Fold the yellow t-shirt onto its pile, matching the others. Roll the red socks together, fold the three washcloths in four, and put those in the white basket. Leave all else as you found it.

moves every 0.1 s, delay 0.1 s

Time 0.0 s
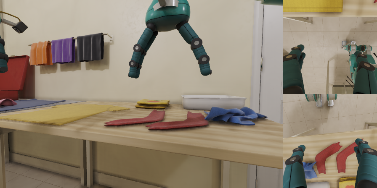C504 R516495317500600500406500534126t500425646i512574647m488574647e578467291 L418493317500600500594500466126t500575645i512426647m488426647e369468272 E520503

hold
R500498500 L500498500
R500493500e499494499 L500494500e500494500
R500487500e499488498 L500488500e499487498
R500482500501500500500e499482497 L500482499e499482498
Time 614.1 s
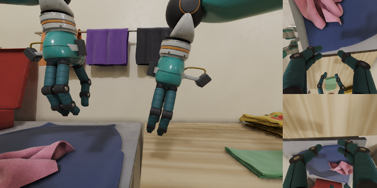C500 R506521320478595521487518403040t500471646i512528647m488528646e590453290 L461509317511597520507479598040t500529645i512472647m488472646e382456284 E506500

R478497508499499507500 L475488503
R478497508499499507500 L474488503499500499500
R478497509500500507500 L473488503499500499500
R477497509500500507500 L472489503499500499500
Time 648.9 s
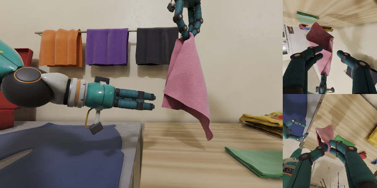C500 R534459342507599508586490549000t500488646i512505648m488505646e570418276 L500509330587514548452500588036t500527645i512474646m488474647e391455292 E506500

hold
hold
hold
hold
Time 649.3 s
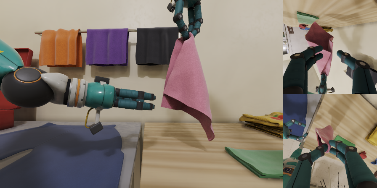C500 R534459342507599508586490549000t500488646i512505648m488505646e570418276 L500509330587514548452500588036t500527645i512474646m488474647e391455292 E506500

hold
hold
hold
hold
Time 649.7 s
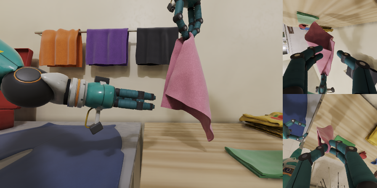C500 R534459342507599508586490549000t500488646i512505648m488505646e570418276 L500509330587514548452500588036t500527645i512474646m488474647e391455292 E506500

hold
hold
L505500507m500501500
L510500514t500496499i500502500m500504499e513498509
R501500500 L512500517t500500501i500499500m500501500
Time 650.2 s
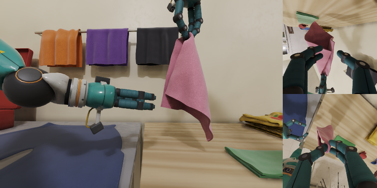C500 R534459342507599508586490549000t500488646i512505648m488505646e570418276 L501509331587514548452500588036t500527645i512474646m488475647e392455293 E506500

L512500517t500499500i500501500
L511501516
L510500514m500499500
L510501512
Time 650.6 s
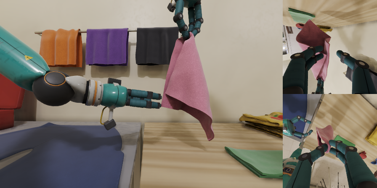C500 R534459342507599508586490549000t500488646i512505648m488505646e571418276 L506509338587514548452500588033t500526645i512475646m488476647e398455297 E506500

L510502510t500501500
L510502507
L510501505e512498506
L509501504
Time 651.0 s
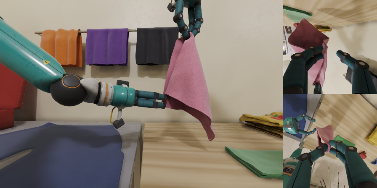C500 R534459342507599508586490549000t500488646i512505648m488505646e571418276 L511510343587514548452500588034t500526645i512475646m488475647e403456300 E506500

L508501504
L507501503
L506501502t500496500i500503500m500504500
L505501500t500498500i500501500m500502500
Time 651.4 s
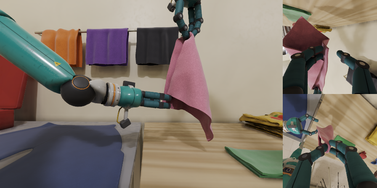C500 R534459342507599508586490549000t500488646i512505648m488505646e570418276 L515510345587514548452500588034t500526645i512475646m488475647e407456302 E506500

Lt500494498i500504499m500505498
L501500499t500495500i500504500m500505500
L501500498t500492500i500508500m500509500
L502500498t500501501i500500501m500499501
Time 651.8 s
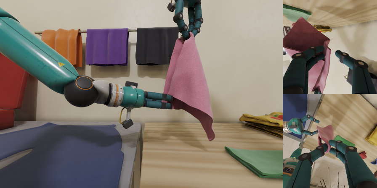C500 R534459342507599508586490549000t500488646i512505648m488505646e571418276 L516510344587514548452500588025t500521644i512478646m488480646e407456302 E506500

Lt500496499i500504499m500504499
L501500499t500496500i500504500m500505500
L502500498t500496500m500505500
Lt500497501m500504501
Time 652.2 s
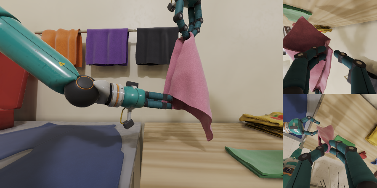C500 R534459342507599508586490549000t500488646i512505648m488505646e571418276 L516510344587514548452500588017t500517645i512483646m488484646e408456303 E506500

Lt500497500i500504500m500504500
Lt500496500i500504500m500505500
Lt500496500i500504500m500505500
Lt500496500i500504500m500505500
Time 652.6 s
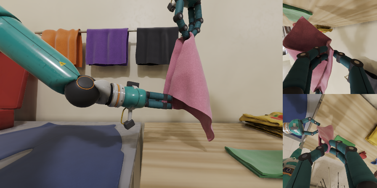C500 R534459342507599508586490549000t500488646i512505648m488505646e571418276 L517510343587514548452500588008t500513645i512487646m488489647e408456303 E506500

Lt500496500i500504500m500505500
Lt500496500i500504500m500506500
Lt500496500i500504500
Lt500495500i500504500m500507499
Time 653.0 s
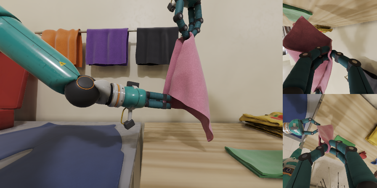C500 R534459342507599508586490549000t500488646i512505648m488505646e571418276 L517510343587514548452500588000t500510646i512491646m488493647e408456303 E506500

Lt500494499i500505500
Lt500498499i500505500m500504498
Li500506500
Lt500494498i500503499m500506498
